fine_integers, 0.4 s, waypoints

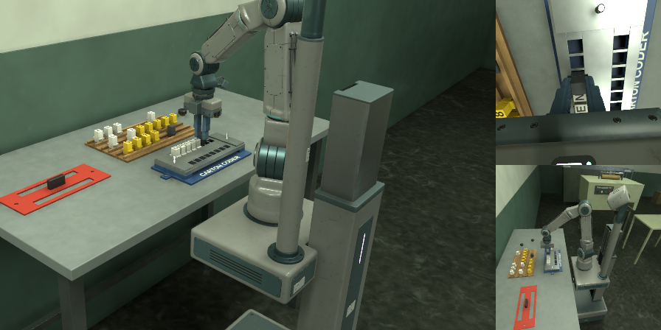R 386 -76 68, 0 0 -100, -100 -1 0, 19. Base. Camera -621 1141 723, 51 -75 -43, -81 -59 7
38648,-7615,6786,-22250,22123,-11,1873,0,0,0

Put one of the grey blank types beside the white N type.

38638,-7590,5724,-22234,22116,-46,889,22,-2,5
